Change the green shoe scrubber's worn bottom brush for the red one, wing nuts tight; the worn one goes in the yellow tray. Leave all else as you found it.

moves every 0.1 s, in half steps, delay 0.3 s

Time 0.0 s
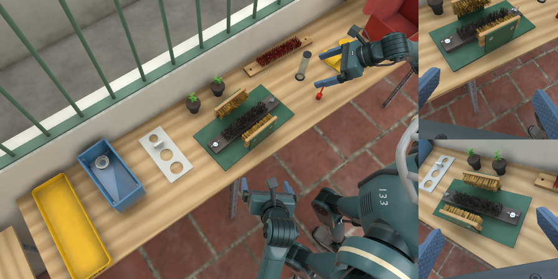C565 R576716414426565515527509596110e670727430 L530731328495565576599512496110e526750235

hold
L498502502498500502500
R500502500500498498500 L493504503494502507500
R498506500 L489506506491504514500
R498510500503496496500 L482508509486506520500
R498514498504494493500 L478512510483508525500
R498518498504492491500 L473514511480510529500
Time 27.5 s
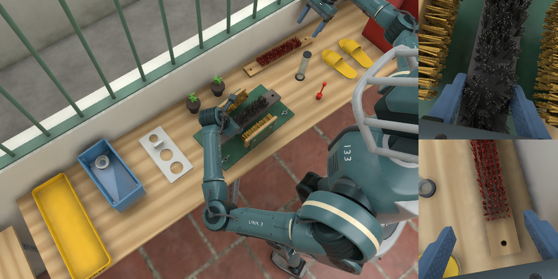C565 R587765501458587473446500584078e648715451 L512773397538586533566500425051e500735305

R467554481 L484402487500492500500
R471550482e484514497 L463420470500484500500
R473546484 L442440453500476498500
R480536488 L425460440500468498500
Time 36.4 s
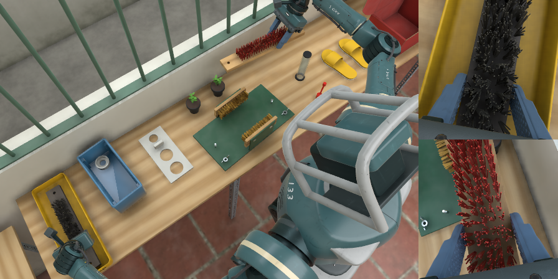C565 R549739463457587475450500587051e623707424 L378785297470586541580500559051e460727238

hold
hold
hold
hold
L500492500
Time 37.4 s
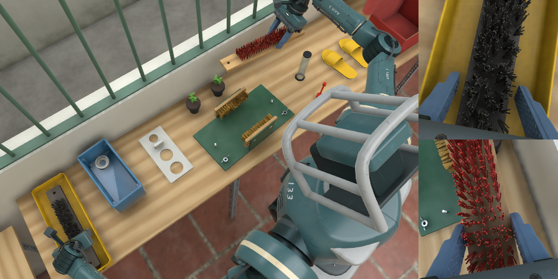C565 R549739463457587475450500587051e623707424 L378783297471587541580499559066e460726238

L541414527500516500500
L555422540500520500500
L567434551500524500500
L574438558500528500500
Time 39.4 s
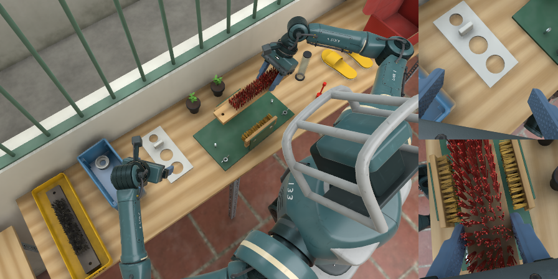C565 R538746420462587468436500577051e632707421 L450743348514587548596500473100e454721252

R498574502 L589508565502534498500
R500572500 L591510566500534500500
R502560500 L589510565500532500500
R502542500 L585510562500530500500
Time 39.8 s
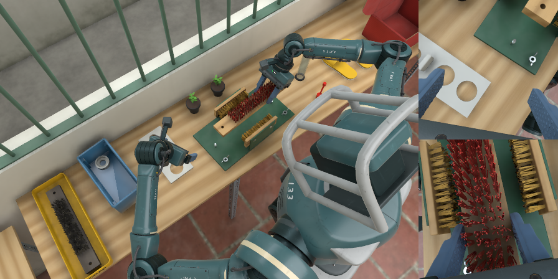C565 R538761417462587467435500576051e632711420 L469744362525587543587500450100e455724268

R500522500 L571510551502526500500
L550506535502520500500
L527504520
L511502508500504498500
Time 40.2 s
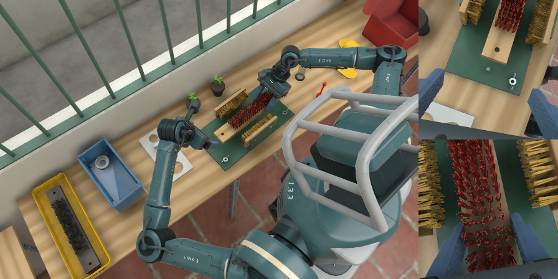C565 R538774417462587467435500576051e631715420 L487747376535587536573499431100e459725286

hold
L498500498500500500500
hold
R495498495
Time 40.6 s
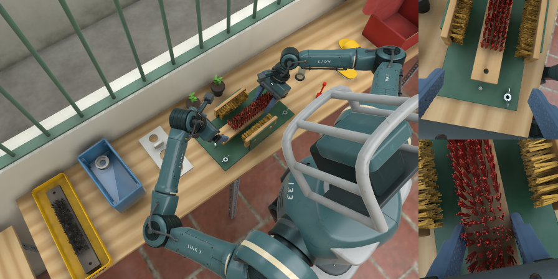C565 R538775417462587467435500576051e631715420 L494748381538586533566500425100e461725293

R486500489 L500500500
R477502481
R469504473498500502500
R472506476
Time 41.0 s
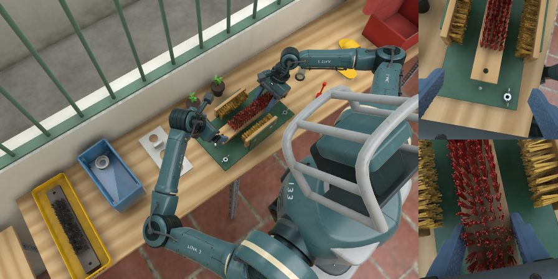C565 R538775417462587467435500576051e631715420 L494748381538586533566500425100e461725293

R483508484
R493508494500500502500
hold
hold
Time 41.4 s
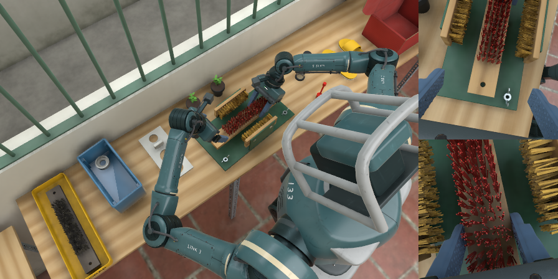C565 R532776413462586467435500576051e627719420 L494748381538586533566500425100e461725293

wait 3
R500502500
R500506500
R498510500
R498510500e498498502
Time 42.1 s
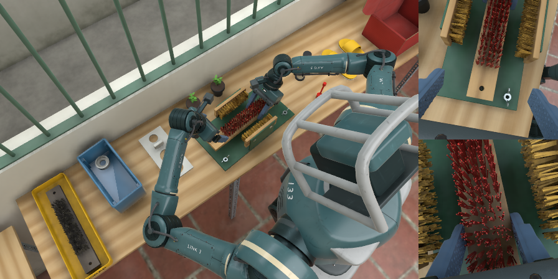C565 R531777412462586467435500576051e626720420 L494748381538586533566500425100e461725293

R500510500
R500510502
R500512500
R500510500
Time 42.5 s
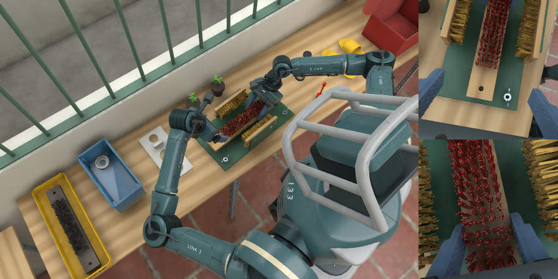C565 R531779412462586467435500576051e625720420 L494748381538586533566500425100e461725293

R500510498
R500510500
R500510500
R500510500
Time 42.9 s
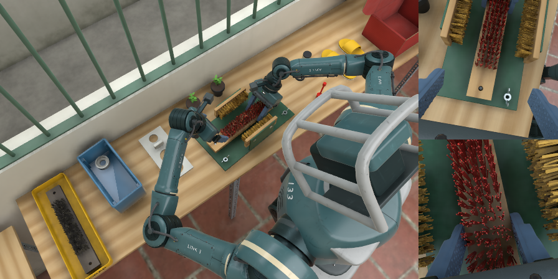C565 R531782412462586467435500576051e625721420 L494748381538586533566500425100e461725293

R500510500
R500510500
R500510500
R500510498
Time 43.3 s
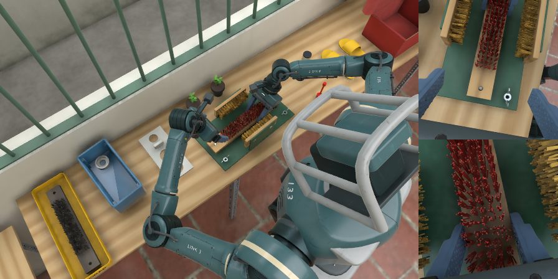C565 R531784412462586467435500576051e625722420 L494748381538586533566500425100e461725293

R500498500
hold
hold
hold
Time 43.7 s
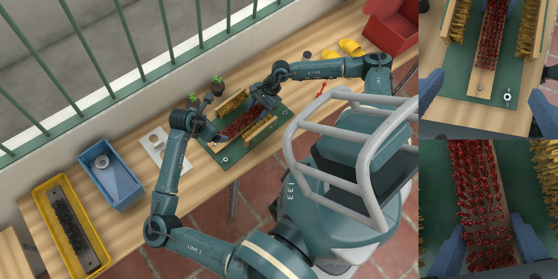C565 R531786412462586467435500576051e625722420 L494748381538586533566500425100e461725293

hold
hold
R500500500500500500512
hold
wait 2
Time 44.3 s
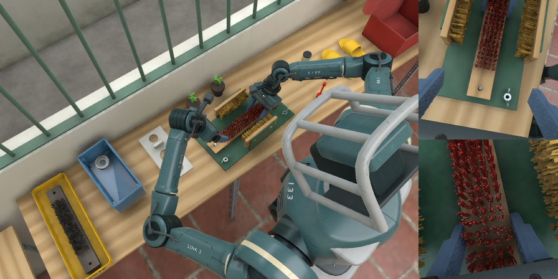C565 R531786412462586467435500576051e625722420 L494748381538586533566500425100e461725293

hold
R507494504 L502504498498500502500
R516484511502500498500 L503510495497500505460
R531468527505500495500 L508518489492500509460
R543454537508500491487 L509528484489500514460
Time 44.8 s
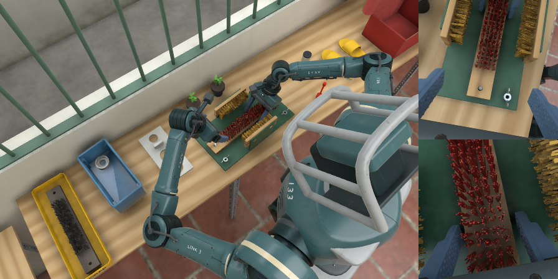C565 R531786412461586467435500576063e625722420 L494748381538586533566500425100e461725293

R553448541509500487500 L514536480484500517460
R558450536511500486500 L517542477481500521460
R554466523516500483500 L517544475481500521462
R550482506519500479500 L518544473481500523500
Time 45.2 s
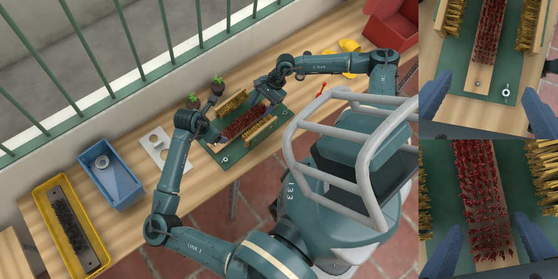C565 R537780417464588470435500576058e629717420 L495751379533590529566500425079e461725293

R549496490522500474500 L518544473481500523500
R551502482522500472482 L518544473481500523500
R549504481522500474500 L515540477482500519500
R549506481521500476500 L515536478484500517500
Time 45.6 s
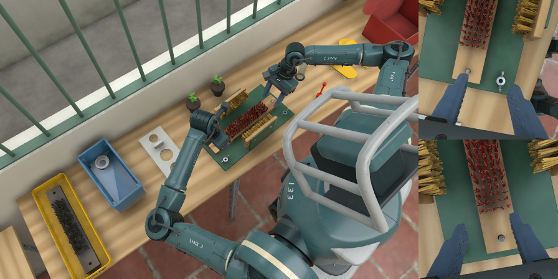C565 R548772422475595480435500576050e635709419 L499761374518597516566500425043e463724296

R540504484516500481500 L509526484489500514500
R527504487511500488500 L506516489492500509500
R514502493506500493500 L503508495
hold
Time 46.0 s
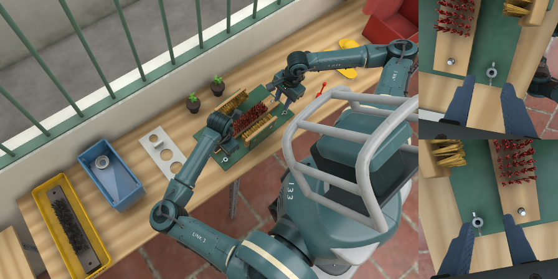C565 R558773418494600495435500576032e636708419 L502769369504600504566500425032e465725301

hold
hold
hold
hold
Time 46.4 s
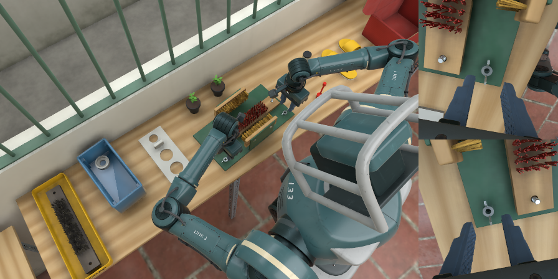C565 R562773416500600500435500576032e636707419 L503771367500600500566500425032e466725302

L500502500
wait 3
R502518500 L498518502500496500500
R502538500500496500500 L498538502500490500500
R502554500 L498554502500488500500
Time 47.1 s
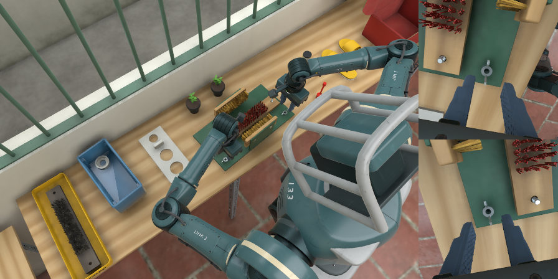C565 R562773416500600500435500576032e636707419 L503771367500600500566500425032e466725302

R502560500500496500500 L498558502500490500500
R502550498 L498550500500494500500
R500534498 L500534500
R500516500 L500516500
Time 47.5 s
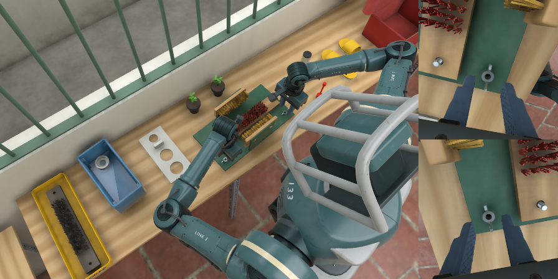C565 R563780416500600500434500575032e636709419 L502778368500600500570500429032e467728301

hold
hold
R500502500500500500468 L500500500500500500468
hold
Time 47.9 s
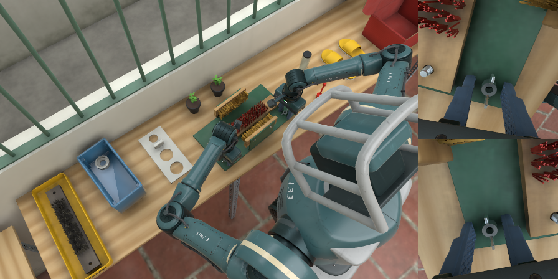C565 R563787416500600500433500574032e635712419 L502786368500600500572500431032e469731300

hold
hold
hold
R500502502
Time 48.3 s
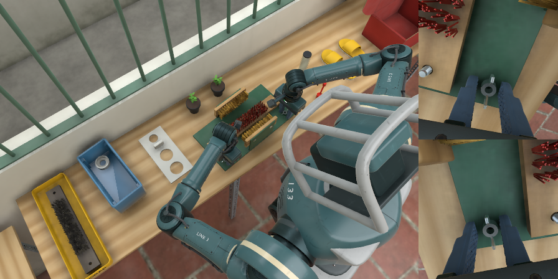C565 R563787416500600500433500574023e635712419 L502786368500600500572500431021e469731300

R500500502 L500498502
R497486505 L497486504
R494472509 L494470507
R486460520500502500500 L484460517500504500500
R477458534 L472460529500506500500
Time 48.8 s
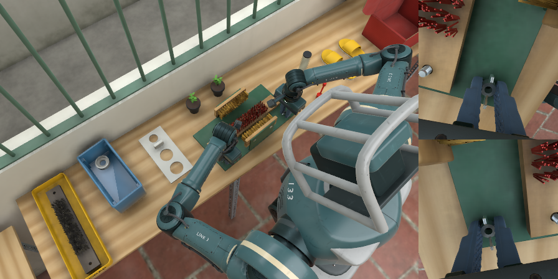C565 R563787416500600500433500574015e635712419 L502786368500600500572500431016e469731300

R466472546500504500500 L461472539500508500500
R463488550500504500500 L457488542500510500500
R472498539 L465498534500508502500
R483500525 L479504522
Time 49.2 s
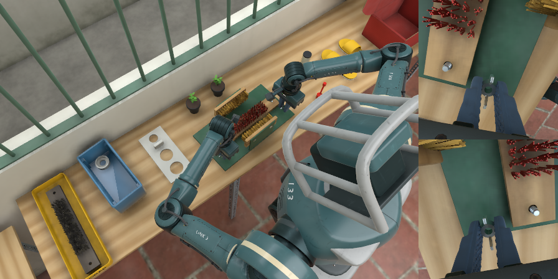C565 R560780420500600500434500575015e634712419 L499779371500600500571500429016e468727303

R492502511 L492502509502502500500
hold
L498500500
hold
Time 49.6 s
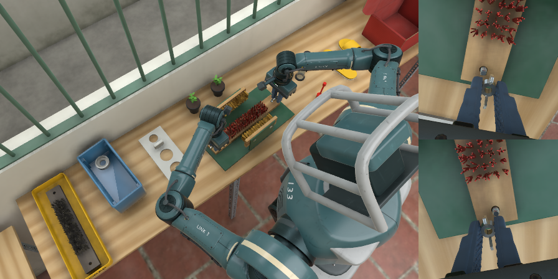C565 R554779428500600500435500576015e628715421 L492777378500600499567500426016e469724307

R500500500 L500502500
R492500498 L505500507
R482500496 L507500514
R482502496 L507502514
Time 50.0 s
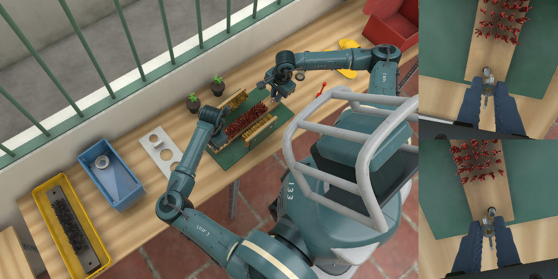C565 R554779429500600500435500576015e628715421 L491777378500600500566500425016e469724306

R488504498 L506504509
R494506499 L503504505
R498506500 L502506502
R500506500 L500508500
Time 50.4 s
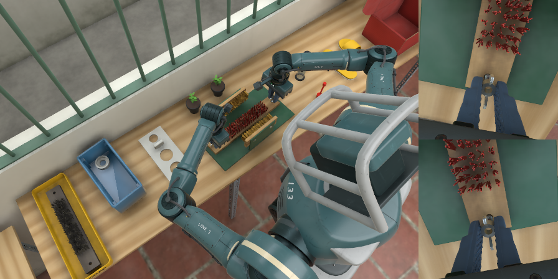C565 R551779428500600500435500576015e625717422 L493778380500600500567500425016e470724308

R500506500 L500508500
R500508498 L500506500
R500508498 L500506500
R500504500
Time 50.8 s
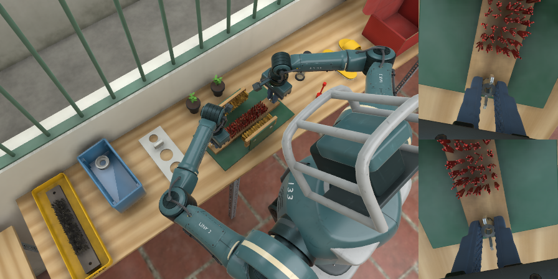C565 R551780428500600500435500576015e625717422 L493779381500600500567500425016e471724309

hold
hold
R500504500 L500504500
R500506500500508500500 L500506500500506500500
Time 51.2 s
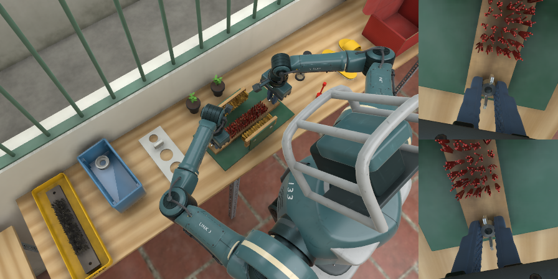C565 R550781428500600500435500576015e625718422 L493780381500600500567500425016e471725309

R502506498498542500500 L500506500500540500500e502502500
R500504498498578500500 L500504498500580502500
R502504498498602500500 L500504498500604502500
R502504498498604500522 L500504498500604500522
R503504496498570500500 L500504498500570500500
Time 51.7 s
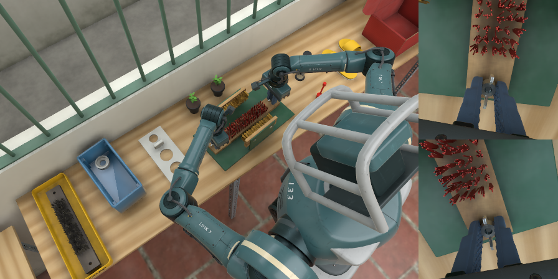C565 R550782428500600500451500587015e624718421 L493780381500600500552500415016e471725309

R500500500500528500500 L498502500
L500500500500506500500
R496498501 L502500498
R484498509 L516498493
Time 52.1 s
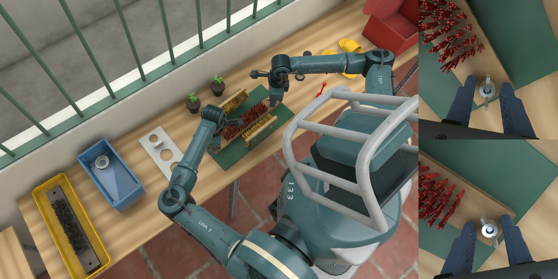C565 R551783428500600500507500600035e625720421 L493781381500600500496500400033e470722309

R474496517 L529496488
R479496514 L523496488
hold
hold
